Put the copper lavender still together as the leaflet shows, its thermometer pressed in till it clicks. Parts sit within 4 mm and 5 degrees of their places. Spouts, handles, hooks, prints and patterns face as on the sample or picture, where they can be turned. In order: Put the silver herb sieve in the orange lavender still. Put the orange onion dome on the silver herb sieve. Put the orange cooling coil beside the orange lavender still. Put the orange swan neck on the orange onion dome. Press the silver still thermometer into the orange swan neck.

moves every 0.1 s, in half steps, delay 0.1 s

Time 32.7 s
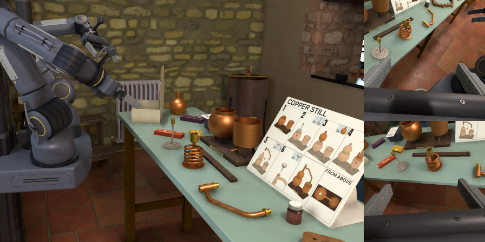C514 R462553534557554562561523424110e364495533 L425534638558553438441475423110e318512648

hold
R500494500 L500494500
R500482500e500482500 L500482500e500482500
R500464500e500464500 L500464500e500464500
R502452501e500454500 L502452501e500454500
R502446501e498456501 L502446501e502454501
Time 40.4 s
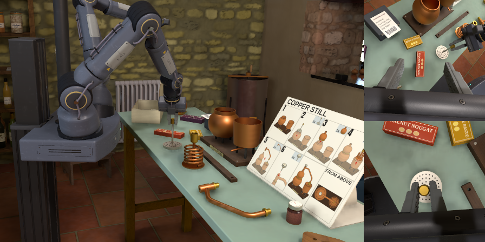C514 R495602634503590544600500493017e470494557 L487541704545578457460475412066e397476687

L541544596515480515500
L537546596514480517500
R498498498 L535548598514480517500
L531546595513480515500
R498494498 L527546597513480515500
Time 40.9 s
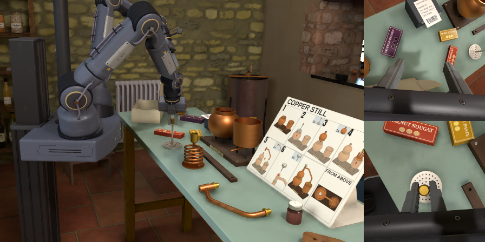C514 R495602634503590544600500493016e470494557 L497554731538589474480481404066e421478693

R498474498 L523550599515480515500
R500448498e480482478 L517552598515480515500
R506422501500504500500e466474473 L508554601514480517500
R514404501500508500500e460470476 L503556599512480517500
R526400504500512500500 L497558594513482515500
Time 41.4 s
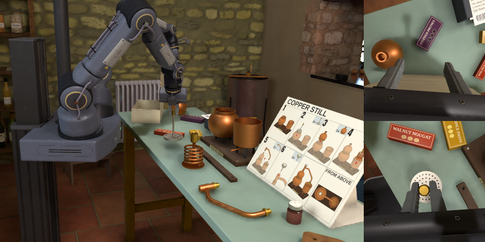C514 R496587634504590543600500491016e464489553 L501569757526596491499490400066e442489702

R539398508502514498500 L491562592515482515500
R551402511502516500500 L488570585513484513500
R557410512500516500500 L485570569509488509500
R565414512500516500500 L488562545506492505500
R569420515500516498500 L494546522
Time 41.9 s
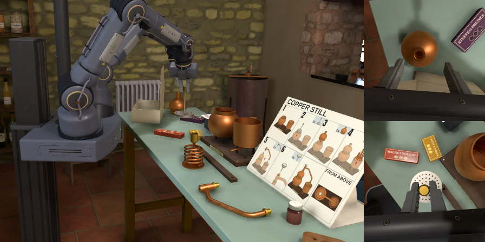C514 R510563638510590542597501477016e458485554 L498587777516599501512499401066e453503711

R575424515502516498500e524514526 L497524506
R579432516502516498500
R585438516500516500500
R590446521500516500500
R596464523500516498500 L498498498
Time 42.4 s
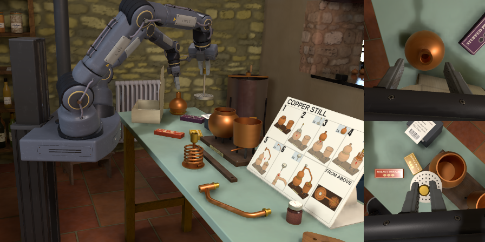C514 R532546643515590540593501463016e466490565 L498590778516599502512500401066e454505712

R598484521502516498500
R583518518502514498500
R561550510500512498500
R534556505500508498500
R512546499
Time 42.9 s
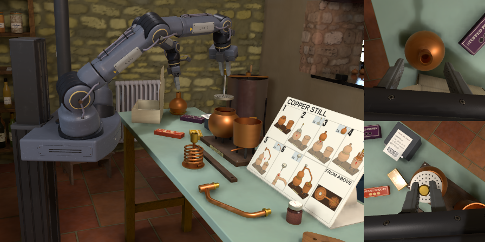C514 R552552647520590538588500453016e477503577 L499590778516599502512500401066e454505712

R500524498502502498500
R498506496
hold
hold
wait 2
L498496496
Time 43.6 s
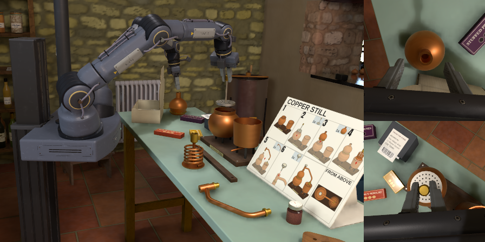C514 R552556647521590539588500452016e477503576 L498590778516599502512500401066e454505712

hold
R496498498 L496496496
hold
R496496498
hold
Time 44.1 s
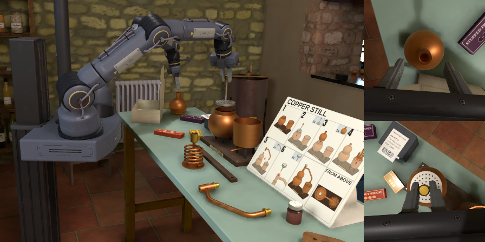C514 R552556647521590539588500452016e477503576 L498590778516599502512500401066e454504712

R496506496
R497522494498500500500
R497534492
R496536496
R496544496e513514491
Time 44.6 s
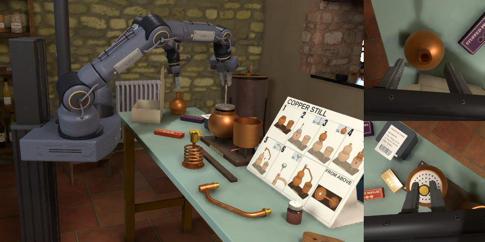C514 R552562647521590538588500452016e477504575 L498590778516599502512500401066e454504712

R498554496
R498564496
R498568498
R496568498
R496562498
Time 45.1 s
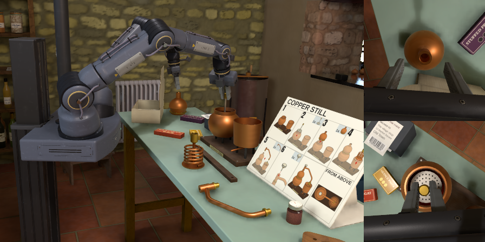C514 R552579646521590538588500452016e481508574 L498590778516599502512500401066e454504712

R498546498
R498532498
R498520496
R496518498
R496514498
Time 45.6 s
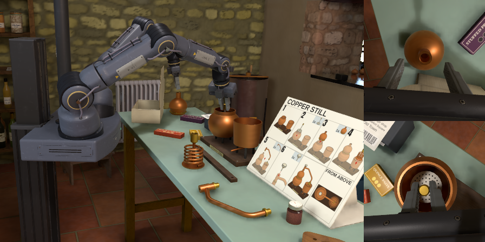C514 R552588647521590538588500452016e483511575 L498590778516599502512500401066e454504712

R498506498
hold
hold
L500520498500500502500
L502542498
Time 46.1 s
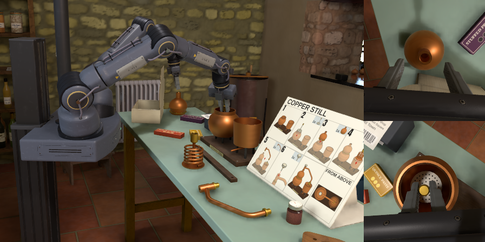C514 R552589647521590538588500452016e483512575 L498591778515599502512500401066e455505712

L504550498
L506544499
L504536498
L502528498
L500514498
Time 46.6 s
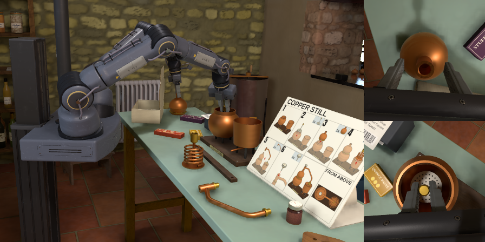C514 R552589647521590538588500452016e483512575 L500603778515599502512500401066e458511714

hold
hold
L498498498500498500460
L498498498500498500460
L498498498500500500460
L498496498500500500460
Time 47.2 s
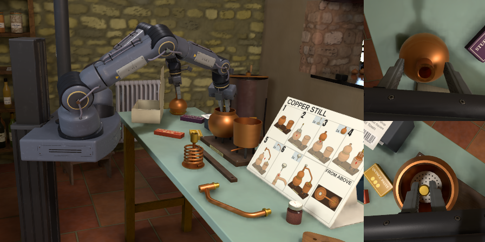C514 R552589647521590538588500452016e483512575 L500604778515599502513500401052e458511715

L498498498500500500460
L498498498502500500469
hold
hold
R498500498500500500518 L498486498
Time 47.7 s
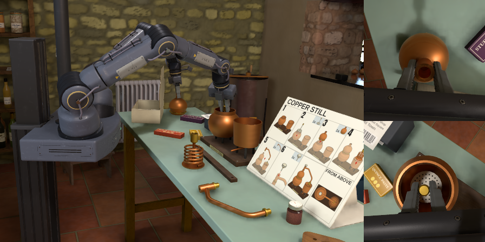C514 R552589647521590538588500452016e483512575 L500604778515599502513500401028e458511714

L498462498
L509436491500502498500
L528418481500504498500
L548418464500506500500
L561422450500510500500
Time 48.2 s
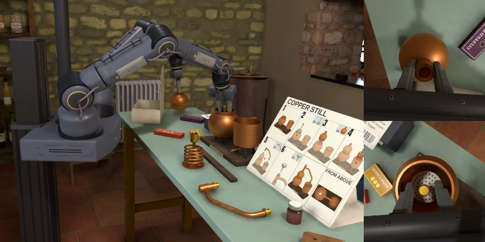C514 R552589647521590538588500452034e483512575 L504591776515599502511500401028e457506710

L562434438500514500500
L559444431500516500500
R496484496 L556448423500516500500
R495460493 L552452417500516500500
R488440483500500500532 L549452410500518498500
